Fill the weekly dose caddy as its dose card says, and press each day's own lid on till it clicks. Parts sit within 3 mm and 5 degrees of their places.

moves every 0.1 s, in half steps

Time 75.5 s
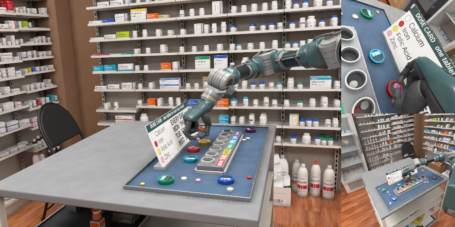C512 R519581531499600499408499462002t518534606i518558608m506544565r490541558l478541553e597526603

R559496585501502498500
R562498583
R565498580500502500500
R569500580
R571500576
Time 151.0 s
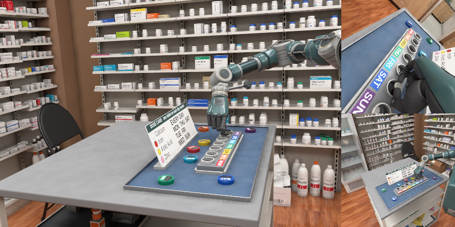C512 R544583553500600499477500403004t517534606i518560608m507545565r490541558l479541553e618516612

Rr500501499
hold
hold
hold
R503498499
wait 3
R503504497t500502499i500498499
R503506497t500501500i500499500
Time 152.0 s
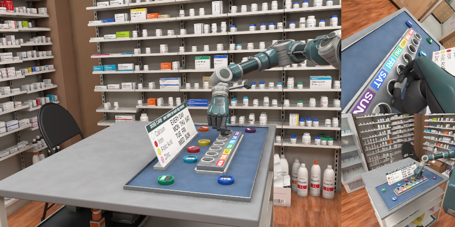C512 R544583553500600500476500403004t517534606i518560608m507545565r490542558l478541553e618516612

Rt500499500i500501500
R501494498t500498500i500502500
R499482497t500497500i500503500
R494470498t500494500i499506500m500499502r500500502l500500502
R482462496t500494501i499506500m500499505r500498503l500499504
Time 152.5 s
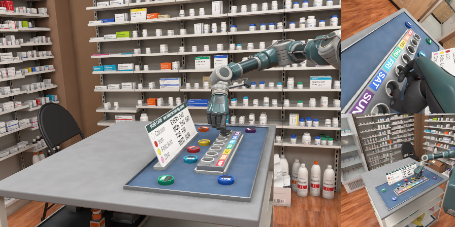C512 R544581553500600500477500403009t517530606i518563608m507545565r490542558l478541553e618516612

R470458496t500496500m500499507r500499506
R467470497t500498500l500500503
R473484497m499500504r500500504l500500502
R488494498e486502497
Rm500500502r500500502l501500501
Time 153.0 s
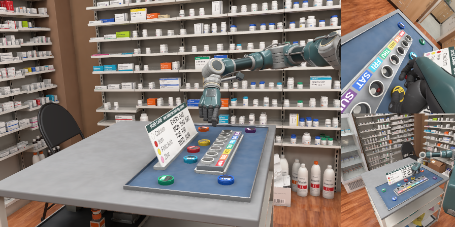C512 R537575552500600500477500403015t517526607i517568608m506544573r490540564l478540558e613519610

R501498498l501500501
R503500497m500500501
hold
Rt500497504i500504506m500500504
Rt501488514i498515515m499504522
Rt500474517i503528516m499526543l500499501
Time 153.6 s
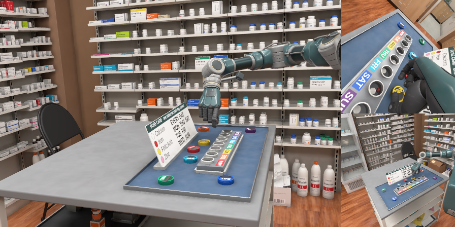C512 R537575552500600500477500403022t518522612i516574616m506543581r490540566l479540559e613519610

Rt500469511i505530509m500552544
Rt498474503i507520502m500556527
Rt498486499i505506500m501538507
Ri503503499m501517500
hold
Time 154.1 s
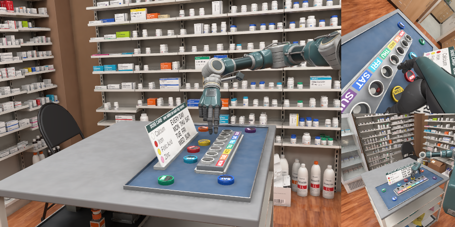C512 R537575552500600500477500403096t516488623i524603625m506604625r490540566l479539560e613519610

hold
Ri500501500
hold
R497498497t500509502i500490502m500496500
R488494498500502500500t499515501i500488501m500490500
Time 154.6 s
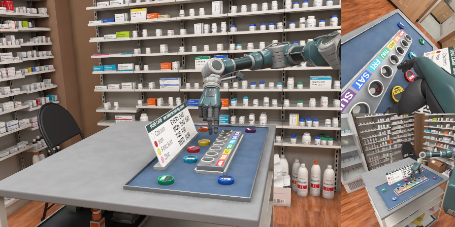C512 R536575552500600500477500403095t516492624i524600626m506604625r490540566l479539560e613519610

R473498497t499515501i500488501m500488500
R462516495500504500500t500511500i500490500m500488500
R457534495502504501500t500509500i500489500m500488500
R465538496502504501500t500505500m500489500
R480530497t500504500i500497500m500495500
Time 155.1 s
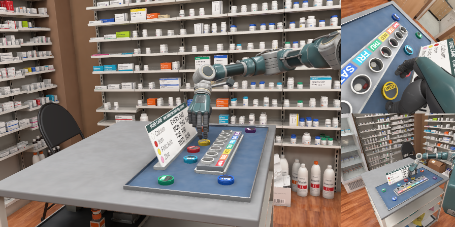C512 R526581552500600500473500404060t515509625i524584626m506585625r490540566l479539560e605525607

Rt500501500m500499500
Rt500506500i500497500m500498500r500500498l500500499
R503498499t500499500i500501500m500499500r500500501l501500500
Rt500503500i500498500m500497500r500500499l500500499
R501504496t500499500i500500499m500499500r500500501l500500501
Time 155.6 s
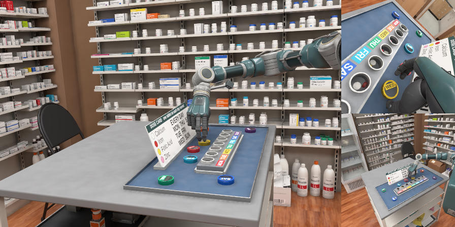C512 R526582552500600500473500404056t515512625i524583626m506583625r490540565l479539559e605526607

R501514496i500499500
R503524497t500499500
R503528499
R503524499
hold
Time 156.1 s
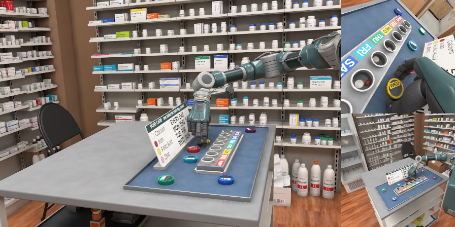C512 R526587552500600500473500404056t515511625i524582626m506582625r490540566l478539560e604528606

R503504499500502500500m500501500
hold
hold
R503500499t500504500i500496500m500496500
Ri500495500m500495500
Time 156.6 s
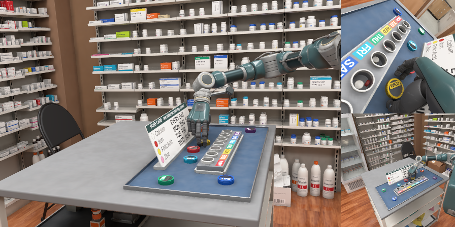C512 R526587551500600499473499404053t515513625i524582626m506581625r490540566l478539560e604528606

R503498499t500505500
Rt500504500i500495500m500495500
Rt500504500i500494500m500495500
Rt500504500i500494500m500495500
Rt500504500i499494500m500495500
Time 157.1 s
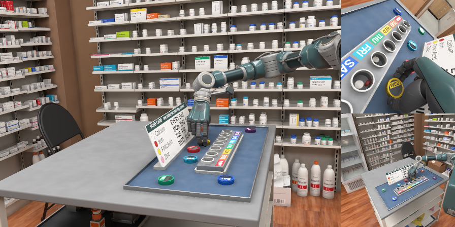C512 R526587552500600500473500404041t515518625i524575626m506573625r490540566l478539560e604528606

Rt500500499i499494500m500501500
Ri500493500m500501500
Rt500502500i500498500m500499500
R501498496t500508499i500496499m500496499r500500499l501500499
R503488492t501514498i499495498m500493498r500500497l501500497
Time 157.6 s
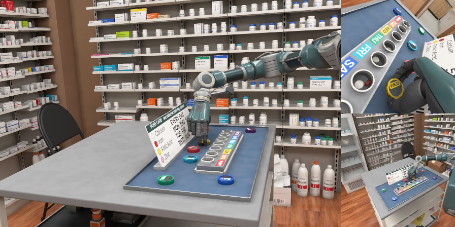C512 R526587552500600500472500404040t515518624i524572626m506573625r490540566l479539560e604528606

R503476484500502500500t501517497i499492498m500493498
R507466468499516502500r500500497l501500497
R508464452502534501500m500493498r500500497l501500497
R512466443502550501500
R510472442500558500500r500500497l500500498
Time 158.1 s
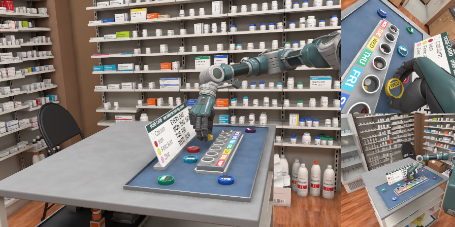C512 R528579542500600500449500414038t515519624i524572625m506572625r490540561l479539555e606525608

R509478444499562502500t502515497r500500497l500500498
R509484444500564500500
R510486442500566500500r500501498l500501498
R510488442502566501500
R510488436501562503500
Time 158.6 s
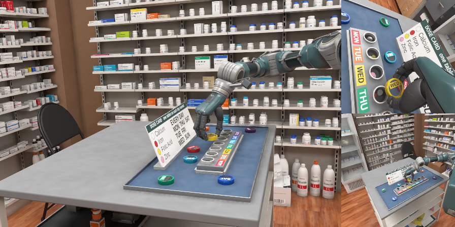C512 R531575527500600501411501455038t516520624i524572625m506572625r490541558l479540552e603527606

R509490431499558502500r499501499l500501499
R509498438499540502500
R508508452500520500500e460526469
R507512475r500501499l500501499
R503512491
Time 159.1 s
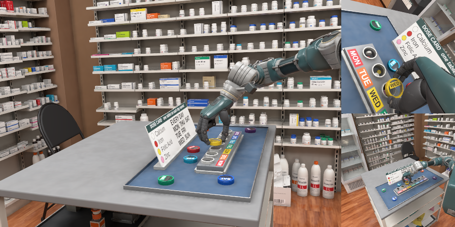C512 R532576516500600500403500477038t516520624i524572625m507572625r490542557l478541551e591536597

R503510499
R503506499
hold
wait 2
R503502497
R503504492
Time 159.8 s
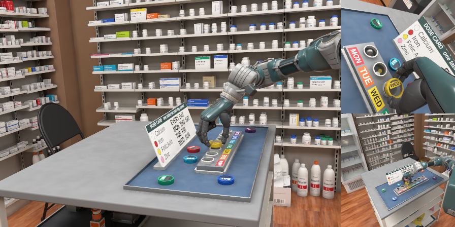C512 R532578516500600500403500477038t516520624i524572625m507572625r490542556l478542551e591536597

R503506492
R501506496
R503508499
R503512499
R503514499
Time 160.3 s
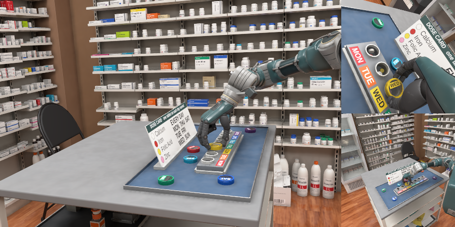C512 R532580515500600500403500477038t516520624i524572625m507572625r490542556l478542551e591537597

R503512499
R503506499
hold
hold
Rt501508499i499496499m500496499
R503498499t500501500i500500501m500499500
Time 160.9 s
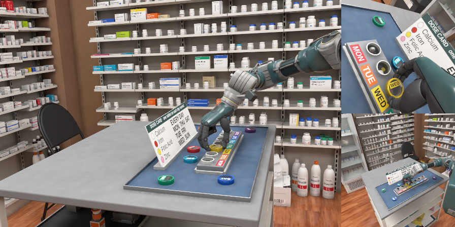C512 R532582515500600500403500477038t516519624i524572625m507572625r490542556l478542551e592538597

Rt500499500i500501500m500501500
R501494498t500499500i500501500m500502500
R501484496t500498500i500502500m500502500
R499474496t500497500i500503500m500503500
R492470493501498503500t500492500i500509500m500508500r500500503l500499503
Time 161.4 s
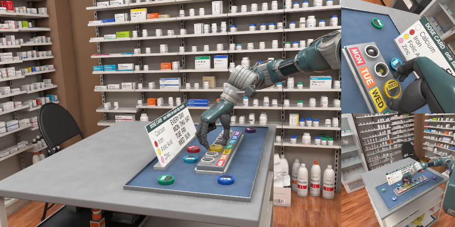C512 R532578515500600500403500477045t516516624i524576626m507576625r490542556l478542551e591537597

R476474489500490500500t500494500r500499504
R455486484500474500500r500497505l501498506
R438500478500458500500m500502500r500499505l500499504
R430512475500450500500r500500504l500500503
R434518477500450500500r500501503l500500502
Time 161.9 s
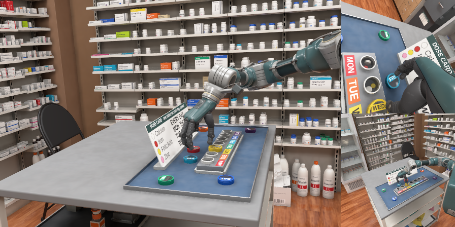C512 R520577511500600500412500453057t515510624i524583626m507582625r490540563l478540557e585537593

R449522482499464502500r500500502
R469524487499480502500r500500502
R487518493l501500501
Rr500500501
hold
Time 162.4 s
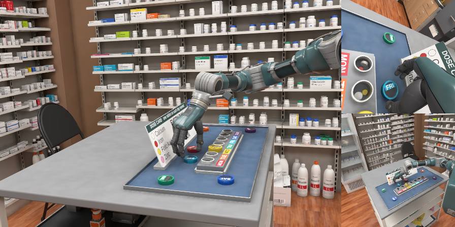C512 R512581508500600500422500438058t515510624i524583626m507583625r490540566l479540559e581539589

Rl500499501
R501500496
R501512496
R503524499
R504528499
R503524499e502502501
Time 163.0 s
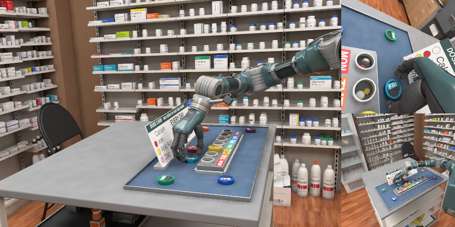C512 R512585508500600500421500438058t515510624i524583626m507583625r490540566l479539560e582541589

R503514499
R501504498500500500500
R503502499
hold
Rt500503500i499498500m500497500
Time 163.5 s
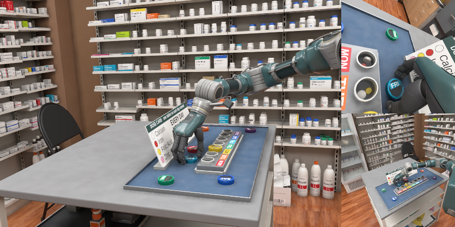C512 R512587508500600499422499438057t515510624i524583626m507582625r490540566l479539560e582540589

R503500499t500505500i500495500m500495500
R503498499
Rt499505500m500495500
Rt499504500i500495500m500495500
Rt500504500i500494500m500495500
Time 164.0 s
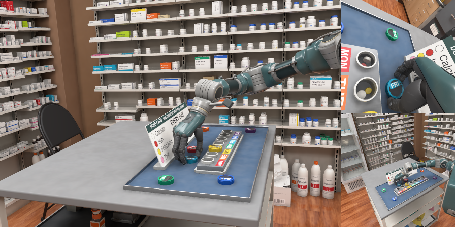C512 R512587508500600500421500438044t515517624i524578626m507575625r490540566l479539560e582540589

Rt500504500i500494500m500495500
Rt500504500i499493500m500495500
Rt500499500i499493500m500501500
Ri500493500m500501500
Rt500505499i500497499m500497499
